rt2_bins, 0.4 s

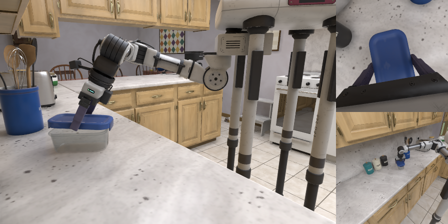R 638 427 87, 48 9 -87, 20 -98 1, 97. Camera 299 982 266, 15 -96 -25, -99 -15 -1

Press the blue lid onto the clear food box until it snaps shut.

0 134 128 125 128 128 128 46
